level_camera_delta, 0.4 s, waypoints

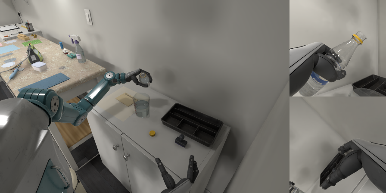R 87 514 311, -3 0 100, 100 0 3, 96, tips 15 -12 123, 21 106 124, 4 106 125. L 5 487 781, 81 42 -41, -59 60 -54, 21, tips 16 -25 123, 21 -65 124, 4 -58 125. Camera 655, -2 60 80, 100 3 0

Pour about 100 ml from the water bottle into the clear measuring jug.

R500500500t500500500 L516432426489502500485t501481496i500513497m500508497
